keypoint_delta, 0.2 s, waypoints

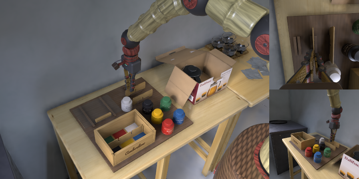R -8 828 924, 0 100 0, 58 0 -82, 2. Camera 1640, 1 67 74, 100 -1 0

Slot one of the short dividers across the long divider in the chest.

R500459499500500495498500505
